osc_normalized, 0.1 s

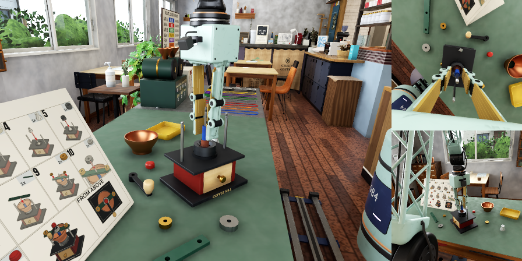R 592 41 162, 0 0 -100, 74 -67 0, 38. Camera 503 674 380, 17 -93 -34, -98 -19 2

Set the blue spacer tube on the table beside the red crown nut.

[-0.003, 0.000, 0.002, 0.000, 0.005, 0.000, 1.00]
